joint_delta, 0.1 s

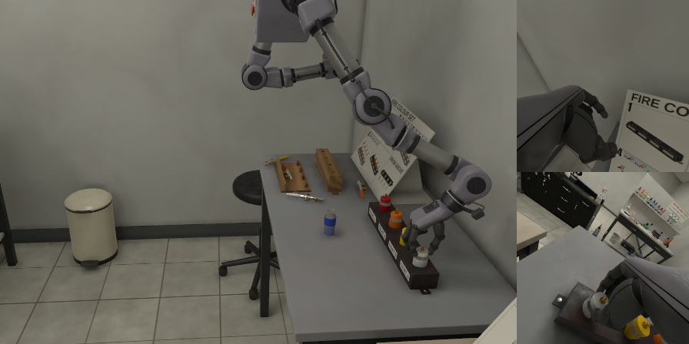R joints 26 24 36 13 -101 165, 326 -535 90, 0 -1 -100, -100 8 0, 24, tips 16 26 124, 22 65 126, 5 64 125, -12 43 56, -28 41 51. L joints -23 1 124 -14 -58 63, 388 300 253, 36 -30 -88, -64 -77 0, 28, tips 15 -17 125, 23 -76 126, 5 -43 74, -11 -40 66, -27 -38 59. Torso joints 718. Base. Camera -201 -1620 826, 8 91 -42, 100 -8 1

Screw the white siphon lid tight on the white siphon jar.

R497503505505501498501t501501500i500502500m500501500r500500500l500500500 L500499500499500500499t500500500i500500500m500500499r500500500l500500500 B500500500
